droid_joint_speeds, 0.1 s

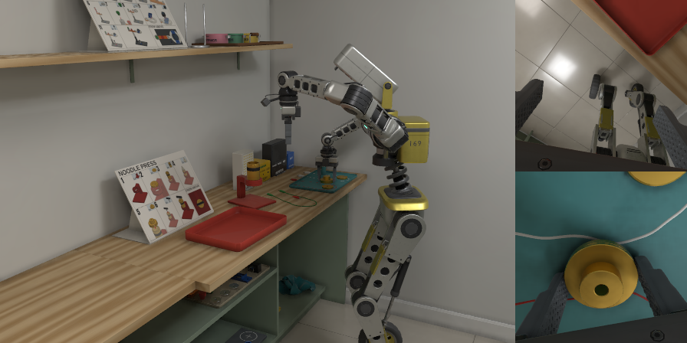R joints 90 109 -121 104 -99 60 -76, 218 -538 20, -1 0 -100, -96 27 1, 66. L joints 137 44 -115 93 -58 98 -136, 428 232 386, 0 0 -100, 0 -100 0, 110. Torso joints 432. Base. Camera 455 2168 757, 4 -97 -25, -100 -4 -1

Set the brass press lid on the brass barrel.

[-0.02, 0.16, 0.31, 0.16, 0.01, 0.30, -0.03, 0.50, 0.01, 0.02, 0.00, 0.01, 0.00, 0.00, 0.00, 0.00, 0.000, 0.000, 0.000, 0.00]
